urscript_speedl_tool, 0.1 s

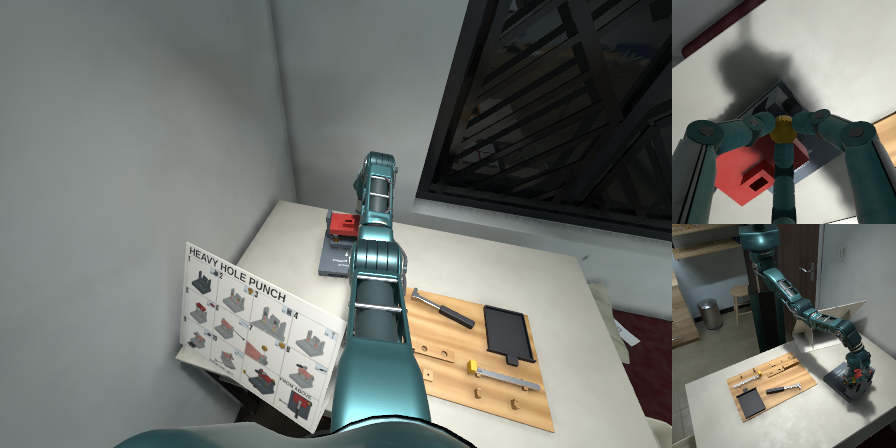R 112 579 626, 12 99 9, 23 6 -97, 18, tips 0 -18 152, 15 9 152, -15 9 152. Base. Head 34 46. Camera 742, 0 71 70, 100 0 0

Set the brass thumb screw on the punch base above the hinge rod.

speedl(in_tool([-0.003, 0.000, 0.017, 0.00, 0.00, 0.00]), a=5)
rq_move(249)
set_thumb([0.000, 0.000, 0.000])
set_index([0.000, 0.000, 0.000])
set_middle([0.000, 0.000, 0.000])
set_base([0.000, 0.000, 0.00])
set_head([0.00, 0.00])
